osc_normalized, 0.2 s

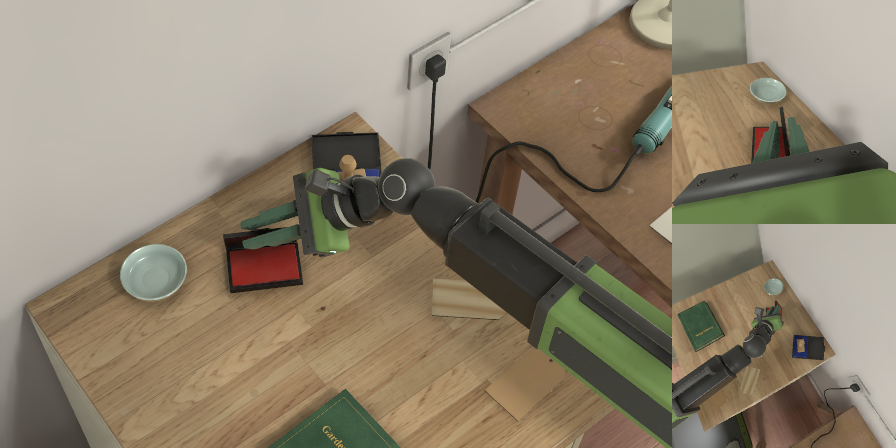R 368 -756 74, 64 -52 -57, -36 -85 37, 16. Camera 725 64 1359, -30 -49 -82, -85 52 -1

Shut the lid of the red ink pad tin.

[-0.031, 0.020, 0.021, 0.030, -0.051, 0.042, 0.71]
